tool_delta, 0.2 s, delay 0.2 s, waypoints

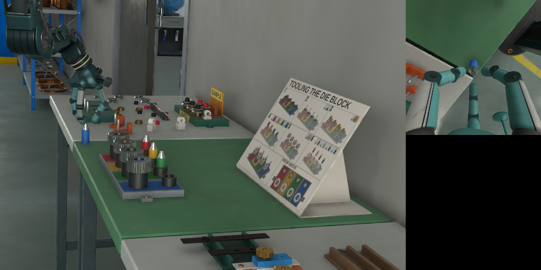R -321 417 1893, 0 100 -1, -93 0 -36, 35, tips 0 -26 152, 23 13 152, -22 13 152. Base. Camera 1296, 1 23 97, 100 -6 0

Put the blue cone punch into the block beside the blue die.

R499501502500500499499t500500500i501500500m500500500 B500500500
